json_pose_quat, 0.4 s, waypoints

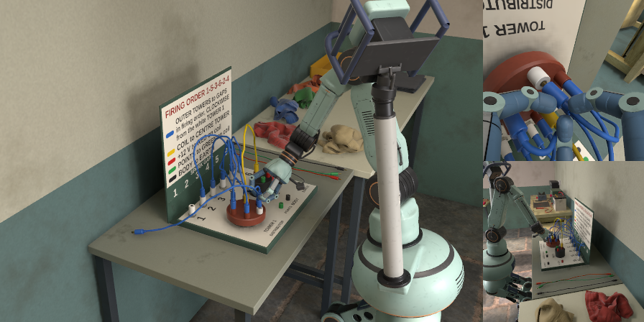R 363 80 120, 34 64 -69, 32 61 73, 15, tips 0 -17 131, 13 7 132, -13 9 130. Base. Camera -290 1432 1048, 41 -78 -47, -88 -47 0
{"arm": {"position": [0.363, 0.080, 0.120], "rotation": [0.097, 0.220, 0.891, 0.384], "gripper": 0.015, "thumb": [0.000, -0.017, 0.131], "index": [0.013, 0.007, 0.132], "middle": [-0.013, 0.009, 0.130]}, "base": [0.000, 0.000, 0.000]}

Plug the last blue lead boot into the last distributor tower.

{"arm": {"position": [0.361, 0.080, 0.117], "rotation": [0.117, 0.210, 0.864, 0.442], "gripper": 0.010, "thumb": [0.000, -0.014, 0.131], "index": [0.010, 0.006, 0.130], "middle": [-0.012, 0.007, 0.130]}}
